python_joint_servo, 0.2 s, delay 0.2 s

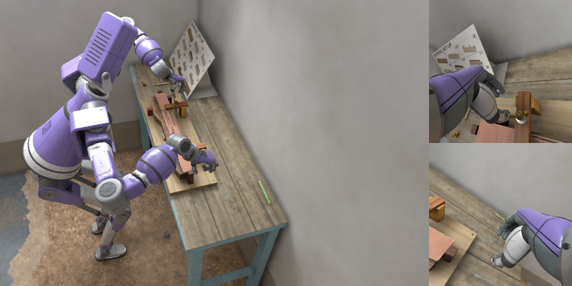R joints 124 94 -79 124 77 -69 33, 452 -371 972, 1 0 -100, 100 -1 1, 44, tips 15 17 124, 24 76 125, 6 76 125, -10 40 66. L joints 148 47 -116 126 67 -88 113, 494 186 931, -1 0 -100, -83 -55 1, 37, tips 15 -21 124, 24 -74 125, 6 -73 125, -10 -40 65. Torso joints 341. Base. Camera 109 -1254 2107, 28 64 -72, 94 -33 7
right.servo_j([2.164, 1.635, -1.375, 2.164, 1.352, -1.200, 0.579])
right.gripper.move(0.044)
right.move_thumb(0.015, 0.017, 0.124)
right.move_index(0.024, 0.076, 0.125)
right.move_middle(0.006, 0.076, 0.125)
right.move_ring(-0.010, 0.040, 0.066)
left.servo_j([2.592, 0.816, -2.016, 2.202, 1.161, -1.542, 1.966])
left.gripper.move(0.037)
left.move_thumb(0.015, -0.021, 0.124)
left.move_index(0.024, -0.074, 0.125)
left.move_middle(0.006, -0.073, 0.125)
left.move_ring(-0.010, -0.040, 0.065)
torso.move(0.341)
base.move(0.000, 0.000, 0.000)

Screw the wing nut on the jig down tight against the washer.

right.servo_j([2.165, 1.635, -1.374, 2.164, 1.353, -1.201, 0.580])
right.move_ring(-0.010, 0.041, 0.065)
left.servo_j([2.619, 0.899, -2.028, 2.264, 1.104, -1.382, 1.716])
left.gripper.move(0.035)
left.move_index(0.024, -0.073, 0.125)
left.move_middle(0.006, -0.072, 0.125)
left.move_ring(-0.010, -0.040, 0.066)
